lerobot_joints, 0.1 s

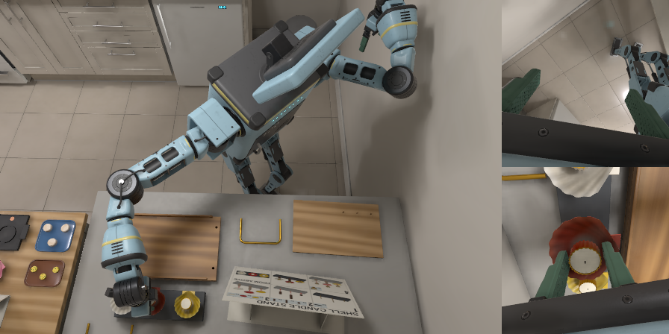R joints 88 102 -79 74 -85 85 97, 252 -754 158, 0 0 -100, -82 58 0, 43. L joints 117 5 49 130 53 110 34, 130 477 374, -1 0 -100, 0 -100 0, 110. Torso joints 481. Base. Camera 591 -582 1378, -34 30 -89, 69 73 -2
{"right_j1.pos": 88.4, "right_j2.pos": 102.2, "right_j3.pos": -79.0, "right_j4.pos": 74.0, "right_j5.pos": -84.7, "right_j6.pos": 85.0, "right_j7.pos": 97.3, "right_grip.pos": 39, "left_j1.pos": 117.4, "left_j2.pos": 4.5, "left_j3.pos": 48.9, "left_j4.pos": 130.4, "left_j5.pos": 52.6, "left_j6.pos": 110.3, "left_j7.pos": 33.5, "left_grip.pos": 100, "t1.pos": 481.1, "forward.pos": 0.0, "left.pos": 0.0, "turn_left.pos": 0.0}

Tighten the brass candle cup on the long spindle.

{"right_j1.pos": 88.6, "right_j2.pos": 102.5, "right_j3.pos": -76.1, "right_j4.pos": 74.6, "right_j5.pos": -86.2, "right_j6.pos": 88.1, "right_j7.pos": 97.3, "right_grip.pos": 55, "left_j1.pos": 117.4, "left_j2.pos": 4.6, "left_j3.pos": 48.9, "left_j4.pos": 130.4, "left_j5.pos": 52.6, "left_j6.pos": 110.2, "left_j7.pos": 33.5, "left_grip.pos": 100, "t1.pos": 481.1, "forward.pos": 0.0, "left.pos": 0.0, "turn_left.pos": 0.0}
